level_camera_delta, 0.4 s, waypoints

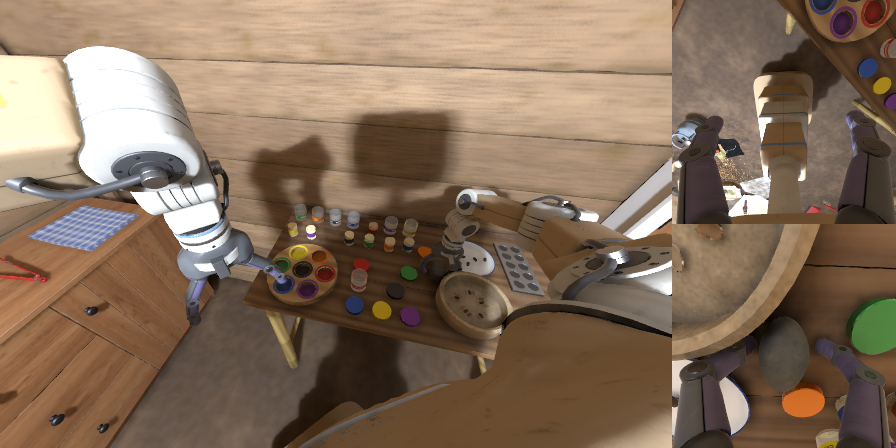R 357 659 474, 0 100 0, -98 0 22, 62, tips 0 -38 146, 0 41 146. L -165 354 203, 0 100 0, 85 0 53, 126, tips 0 75 146, 0 -74 147. Base. Head -32 42. Camera 675, 0 67 74, 100 0 0

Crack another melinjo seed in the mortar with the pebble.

R501473500500499500452t500521495i500466492 L500500500 B499501500
